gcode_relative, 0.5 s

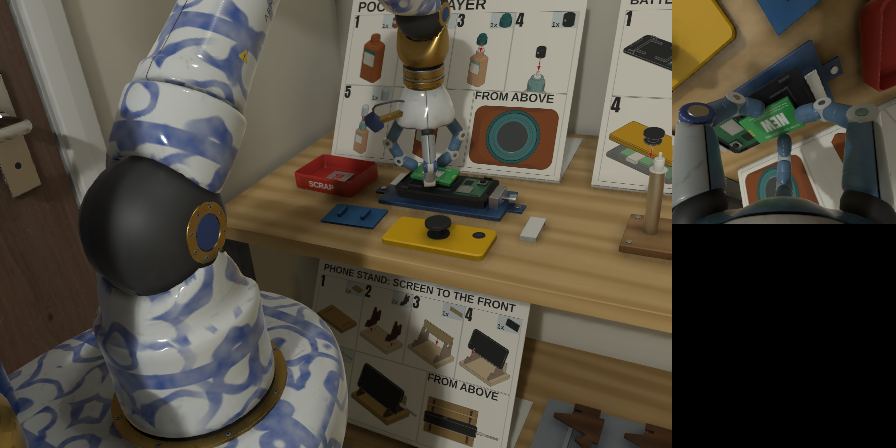R 607 43 42, 7 7 -100, 84 53 9, 40, tips 0 -32 134, 19 11 131, -26 16 132. Camera -217 -386 459, 71 53 -47, 55 -83 -12

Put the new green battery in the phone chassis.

G91 G1 X-0.2 Y1.9 Z-4.6 A-1.1 B0.6 C0.2 S25.4
